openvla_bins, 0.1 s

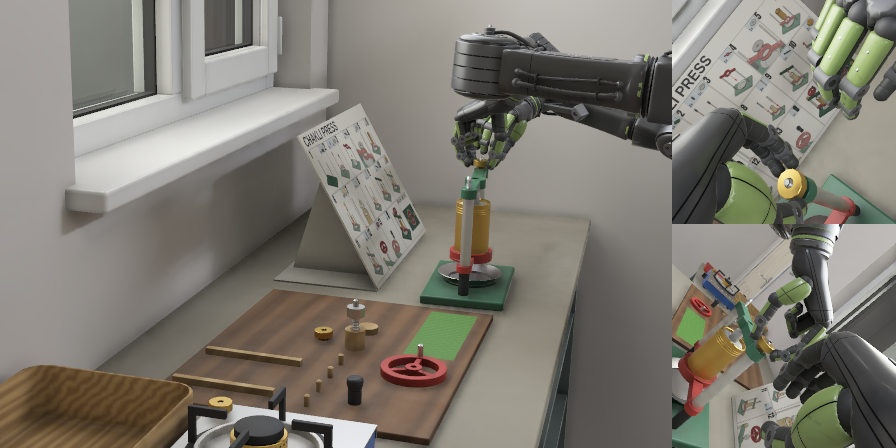R 297 -131 2035, -46 87 -20, -35 -38 -86, 30, tips 15 25 124, 21 69 125, 4 70 125, -12 70 122, -28 72 109. L 257 -114 1931, -4 96 27, 77 20 -61, 25, tips 15 -24 124, 24 -64 125, 6 -66 126, -10 -43 56, -22 -41 51. Base. Camera 588, 2 -97 -25

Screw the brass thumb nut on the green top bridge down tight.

128 128 128 128 128 128 81 128 128 128 128 128 128 128 128 128 128 128 128 128 128 128 128 128 128 129 89 117 65 128 128 128 128 128 128 128 128 128 128 128 128 128 128 128 128 128 128
